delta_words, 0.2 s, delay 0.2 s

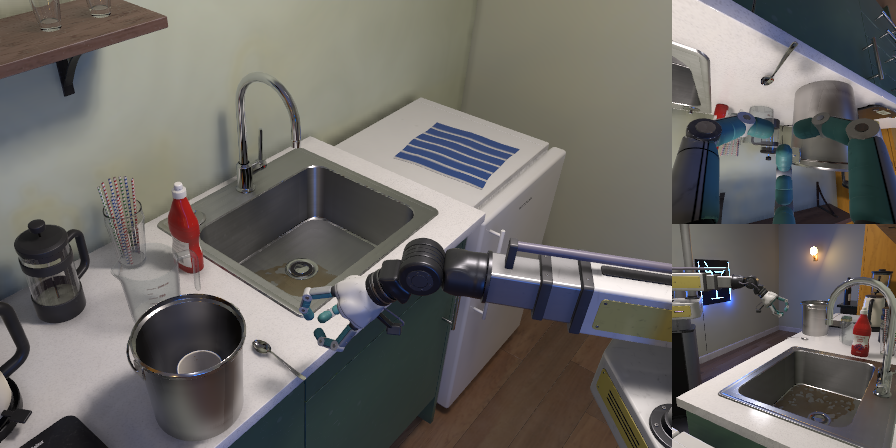R -18 832 832, -70 69 16, -49 -31 -81, 23, tips 0 -20 133, 17 10 133, -17 10 132. Camera 973, 2 59 81, 100 -3 0

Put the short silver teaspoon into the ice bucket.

R left 1 down 44 tipleft 1t500499500i501500500m500500500
